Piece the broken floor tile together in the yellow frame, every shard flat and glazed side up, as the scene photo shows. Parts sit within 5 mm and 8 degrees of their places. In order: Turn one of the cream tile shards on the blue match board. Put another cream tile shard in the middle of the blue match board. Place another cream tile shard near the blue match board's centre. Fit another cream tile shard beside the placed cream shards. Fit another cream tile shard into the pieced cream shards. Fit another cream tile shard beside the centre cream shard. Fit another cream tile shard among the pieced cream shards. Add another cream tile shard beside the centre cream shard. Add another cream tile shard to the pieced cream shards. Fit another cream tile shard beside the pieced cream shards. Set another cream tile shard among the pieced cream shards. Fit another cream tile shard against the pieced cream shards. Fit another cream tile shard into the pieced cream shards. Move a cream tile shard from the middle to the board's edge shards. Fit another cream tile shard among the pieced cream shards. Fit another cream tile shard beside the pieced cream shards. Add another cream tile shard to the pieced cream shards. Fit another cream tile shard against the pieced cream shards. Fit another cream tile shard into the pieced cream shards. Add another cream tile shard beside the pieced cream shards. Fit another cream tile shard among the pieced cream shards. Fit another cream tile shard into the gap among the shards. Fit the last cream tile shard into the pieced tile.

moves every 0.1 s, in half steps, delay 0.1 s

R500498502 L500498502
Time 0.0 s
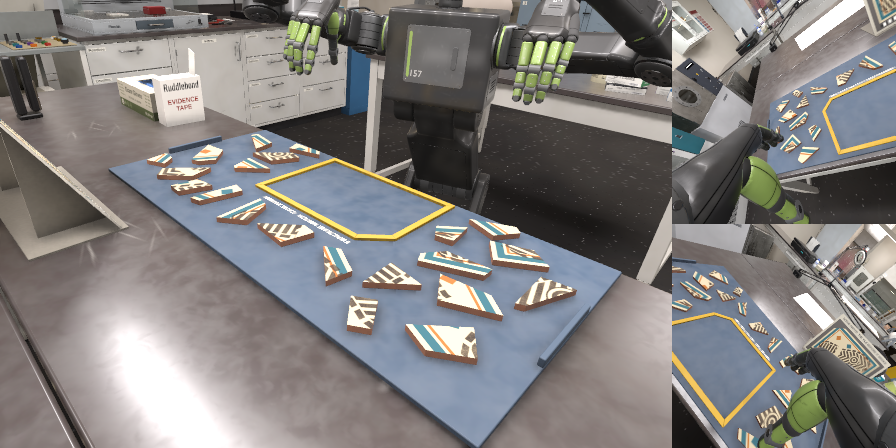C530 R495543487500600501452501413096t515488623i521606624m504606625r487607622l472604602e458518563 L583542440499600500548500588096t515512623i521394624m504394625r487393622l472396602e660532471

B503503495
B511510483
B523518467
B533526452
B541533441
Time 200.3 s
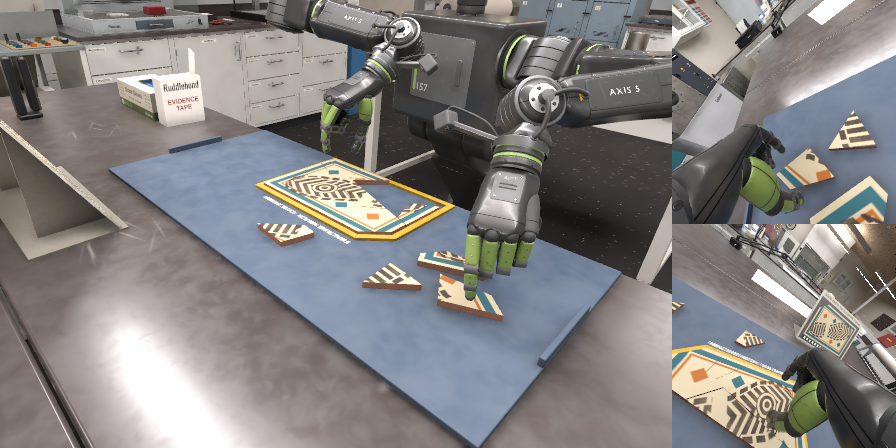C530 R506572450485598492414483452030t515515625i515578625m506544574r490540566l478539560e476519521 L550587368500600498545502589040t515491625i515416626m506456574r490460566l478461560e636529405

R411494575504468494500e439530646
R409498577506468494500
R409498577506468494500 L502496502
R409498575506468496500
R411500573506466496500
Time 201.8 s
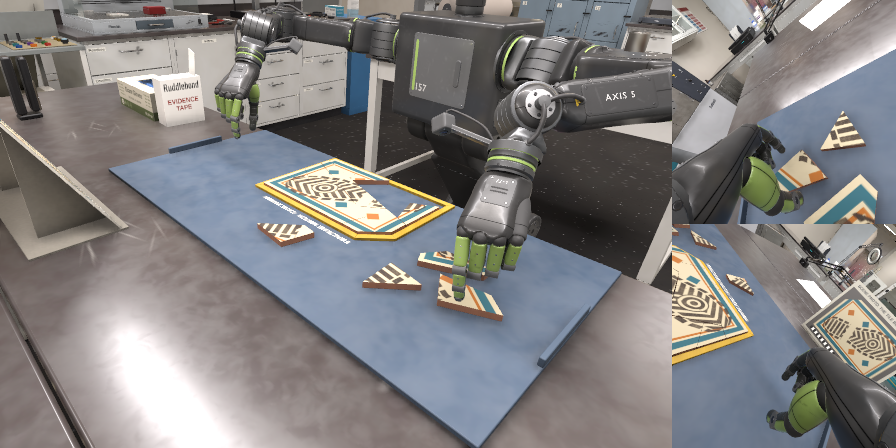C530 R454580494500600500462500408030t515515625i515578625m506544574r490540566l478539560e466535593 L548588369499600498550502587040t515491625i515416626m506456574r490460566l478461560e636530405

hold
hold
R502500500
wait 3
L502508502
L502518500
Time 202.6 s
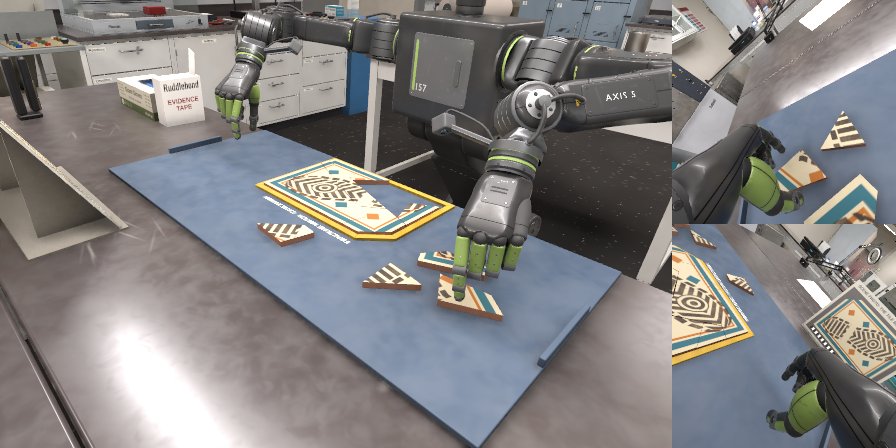C530 R454580494500600500462500408030t515515625i515578625m506544574r490540566l478539560e466535593 L548588369499600498550502587040t515491625i515416626m506456574r490460566l478461560e636530405

L502522498
L502522500500502500500
L500516502
L500510502
hold
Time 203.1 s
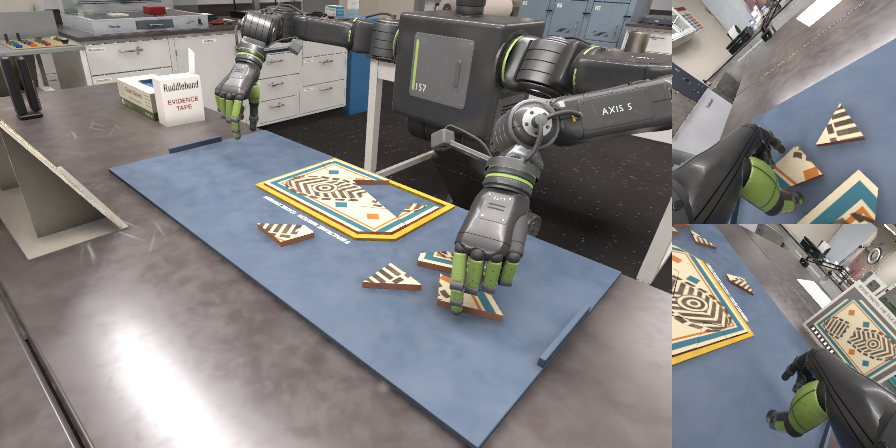C530 R454580494500600500462500408030t515515625i515578625m506544574r490540566l478539560e466535593 L548594369499600499551501586040t515491625i515416626m506456574r490460566l478461560e635532404

hold
hold
Lt500488500i500511500
hold
Lt500489500i500512500
Lt500501499i500502499
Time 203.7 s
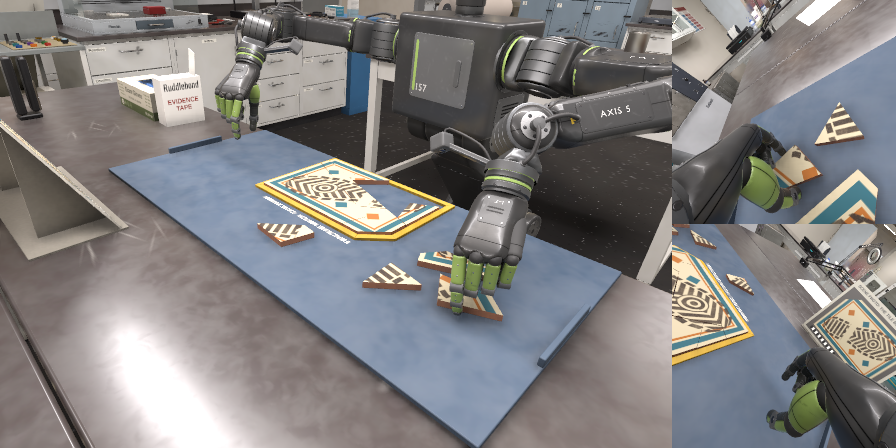C530 R454580494500600500462500408030t515515625i515578625m506544574r490540566l478539560e466535593 L548595369499600499551501586029t515483625i515423626m506456574r490460566l478461560e635532404

Lt500495499i500507499m500500499r500500499l500500499
Lt501489498i501511498m500500497r500500497l501500497
Lt501485498i501513498
Lm500500497r500500497l501499497
Lt501484497i502515497m500500497r500500497l501499497
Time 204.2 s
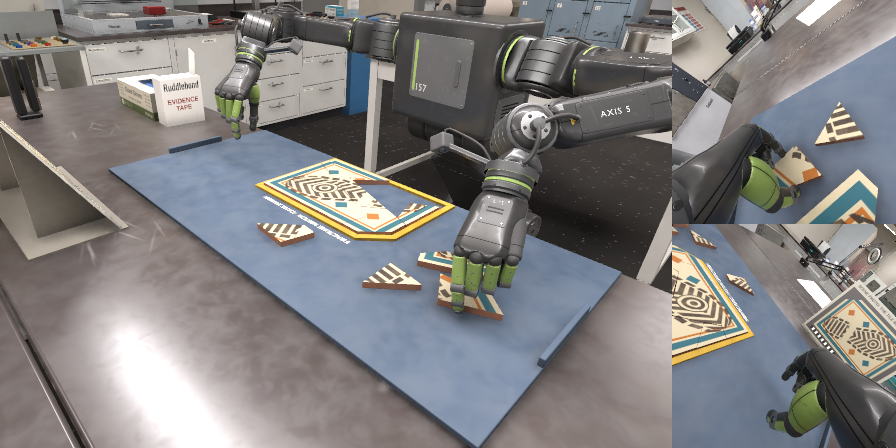C530 R454580494500600500462500408030t515515625i515578625m506544574r490540566l478539560e466535593 L548595369499600499551501586027t515483624i515425625m506456571r490460563l479461557e635532404

Lm500500497
L502488502m500500497r500500497l500500498
L502474502
L500464506500498500500m500500497r500499497l500500498
L498462514500496500500
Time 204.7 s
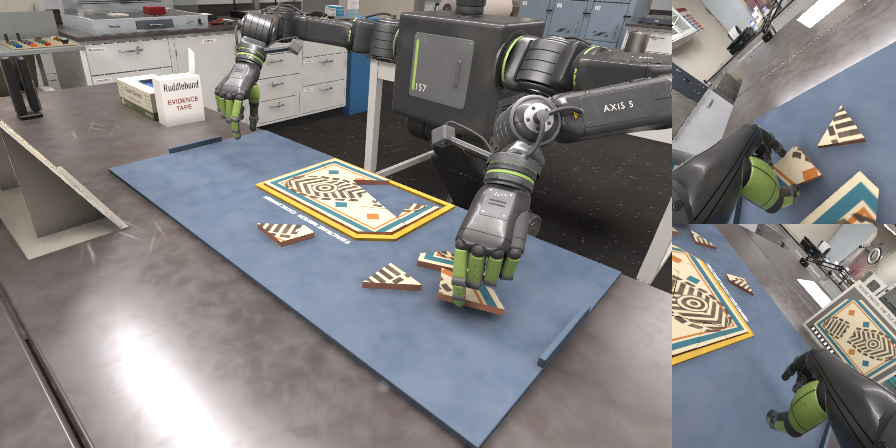C530 R454580494500600500462500408030t515515625i515578625m506544574r490540566l478539560e466535593 L548591369499600499550502586027t515482624i516425625m506456567r490460559l479460553e636532404

L494466528500494500500m500500497l500499498
L492472544502490498500m500499498r500499499e488480498
L486476564504486498500
L481482580504482498500
L477488596504478498500m500499499r499499499l500499500
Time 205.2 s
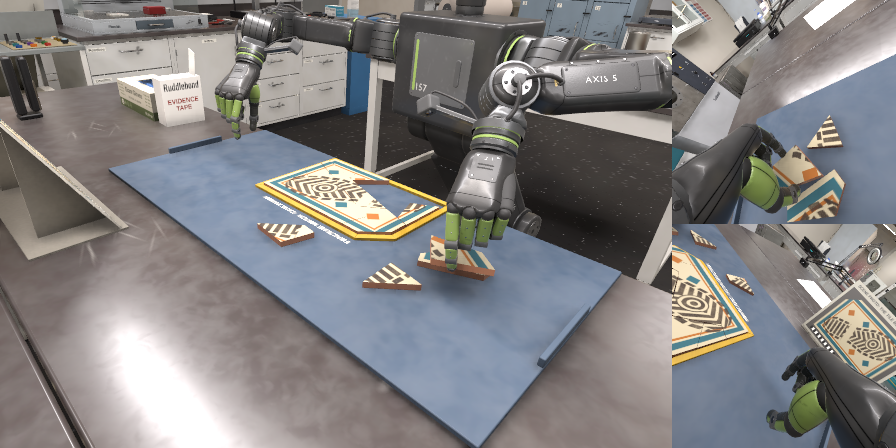C530 R454580494500600500462500408030t515515625i515578625m506544574r490540566l478539560e466535593 L545584381500600501542499591027t515482624i516425625m506455563r490458557l478459551e633528404

L475494606506476498500
L473496610506476498500e420464491
L473498610506474498500e410460495
L473498612508474500500e400464503
L475500614508474500500e396470509
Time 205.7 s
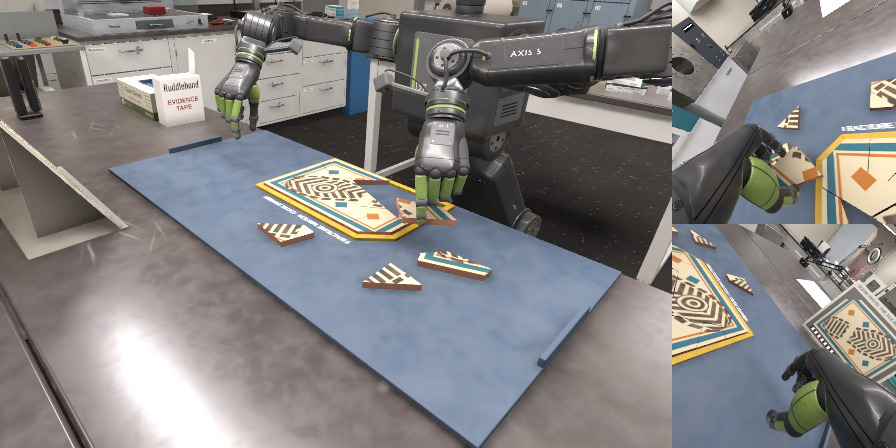C530 R454580494500600500462500408030t515515625i515578625m506544574r490540566l478539560e466535593 L538583410500600506519494598027t515482624i516425625m506454563r490458556l478458551e615520402

L475500610508474500500e390476517
L475500612508476500500e388478525
L475500606508476500500e392482533
L477504600508476500500e400490537
L479510586506480502500e414498537
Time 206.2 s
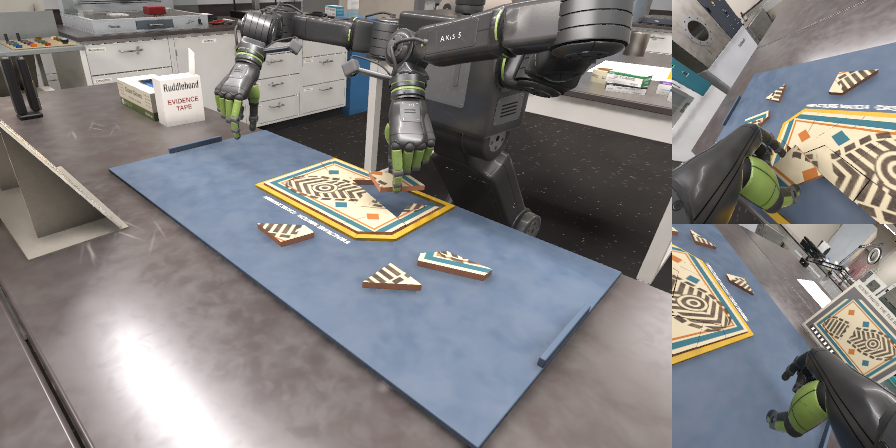C530 R454580494500600500462500408030t515515625i515578625m506544574r490540566l478539560e466535593 L530583440498599512495488599027t515482624i516425625m506454563r490458556l478458551e585513408

L486514570506486502500
L492518550504490500500
L496522530502492500500
L498518514502496502500
hold
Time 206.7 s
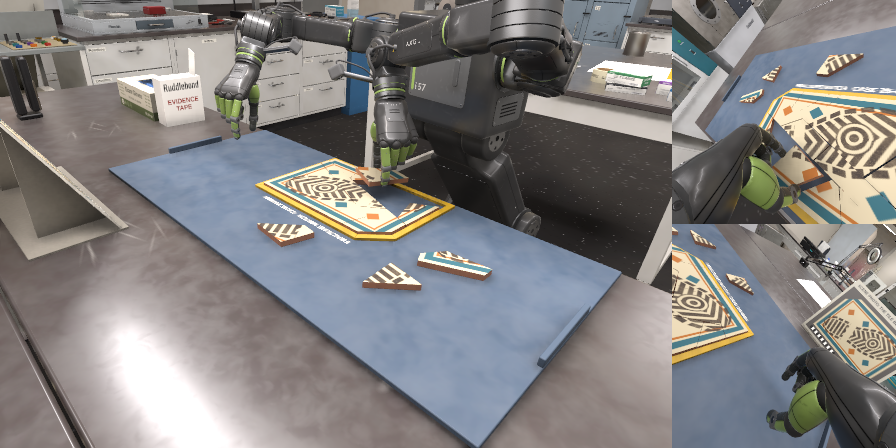C530 R454580494500600500462500408030t515515625i515578625m506544574r490540566l478539560e466535593 L527589455496599515484485597027t515482624i516425625m506454563r490458556l478458551e567514416

L504500500502500500500
hold
hold
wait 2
L504498498
hold
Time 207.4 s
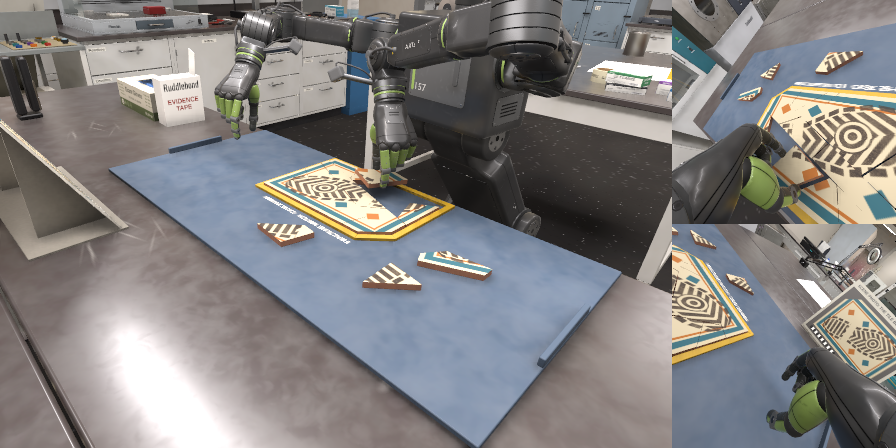C530 R454580494500600500462500408030t515515625i515578625m506544574r490540566l478539560e466535593 L527589456496599516484484597027t515482624i516425625m506454563r490458556l478458551e567515416

hold
hold
L504504496
L506510492500500498500
L506512494
L504512498
